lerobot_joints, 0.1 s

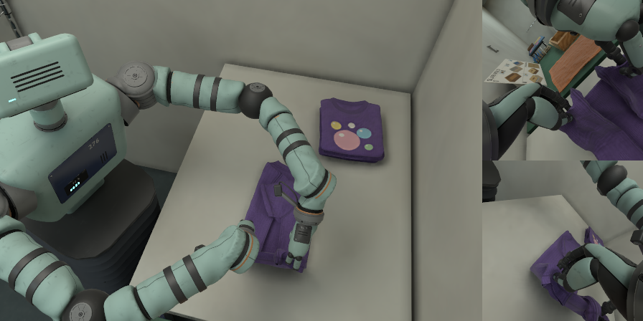R joints 87 24 -59 71 128 -86 -22, 501 78 124, 0 -1 -100, -28 96 -1, 1, tips 15 35 102, 19 49 104, 4 49 104. L joints 84 48 -64 69 127 -72 -17, 618 114 125, 0 0 -100, -34 94 0, 1, tips 14 -34 104, 21 -46 105, 5 -47 105. Torso joints 222. Base. Camera 736 -298 1018, -33 52 -79, 84 54 0
{"right_j1.pos": 87.1, "right_j2.pos": 24.3, "right_j3.pos": -59.4, "right_j4.pos": 71.5, "right_j5.pos": 128.2, "right_j6.pos": -85.7, "right_j7.pos": -22.0, "right_grip.pos": 1, "right_thumb_x.pos": 14.6, "right_thumb_y.pos": 35.2, "right_thumb_z.pos": 101.9, "right_index_x.pos": 19.2, "right_index_y.pos": 49.5, "right_index_z.pos": 104.5, "right_middle_x.pos": 3.8, "right_middle_y.pos": 48.5, "right_middle_z.pos": 104.2, "left_j1.pos": 84.5, "left_j2.pos": 47.8, "left_j3.pos": -64.1, "left_j4.pos": 69.3, "left_j5.pos": 126.7, "left_j6.pos": -72.3, "left_j7.pos": -17.0, "left_grip.pos": 1, "left_thumb_x.pos": 13.9, "left_thumb_y.pos": -33.5, "left_thumb_z.pos": 103.6, "left_index_x.pos": 21.3, "left_index_y.pos": -46.2, "left_index_z.pos": 104.7, "left_middle_x.pos": 4.7, "left_middle_y.pos": -47.1, "left_middle_z.pos": 105.2, "t1.pos": 222.3, "forward.pos": 0.0, "left.pos": 0.0, "turn_left.pos": 0.0}

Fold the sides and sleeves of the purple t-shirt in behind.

{"right_j1.pos": 90.4, "right_j2.pos": 21.8, "right_j3.pos": -59.5, "right_j4.pos": 70.0, "right_j5.pos": 128.8, "right_j6.pos": -86.1, "right_j7.pos": -19.2, "right_grip.pos": 0, "right_thumb_x.pos": 16.4, "right_thumb_y.pos": 55.1, "right_thumb_z.pos": 91.9, "right_index_x.pos": 16.9, "right_index_y.pos": 33.5, "right_index_z.pos": 97.3, "right_middle_x.pos": 4.0, "right_middle_y.pos": 41.4, "right_middle_z.pos": 100.9, "left_j1.pos": 84.5, "left_j2.pos": 52.0, "left_j3.pos": -62.8, "left_j4.pos": 71.7, "left_j5.pos": 130.3, "left_j6.pos": -74.3, "left_j7.pos": -17.9, "left_grip.pos": 0, "left_thumb_x.pos": 16.0, "left_thumb_y.pos": -57.7, "left_thumb_z.pos": 91.0, "left_index_x.pos": 16.1, "left_index_y.pos": -30.0, "left_index_z.pos": 96.8, "left_middle_x.pos": 4.4, "left_middle_y.pos": -38.0, "left_middle_z.pos": 100.9, "t1.pos": 222.1, "forward.pos": 0.1, "left.pos": 0.0, "turn_left.pos": 0.0}
